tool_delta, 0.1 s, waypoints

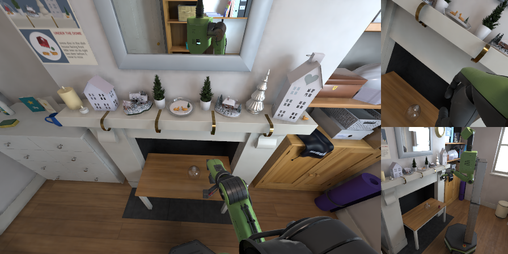R 88 602 297, -8 98 19, -13 -20 97, 11, tips 17 28 106, 18 66 108, 7 44 74, -10 40 66. Base. Head -14 45. Camera 1198, 0 70 71, 100 0 0

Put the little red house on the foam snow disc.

R480452555502501502501t501499501i500500500m500500500r500500500 B500500501 E500499
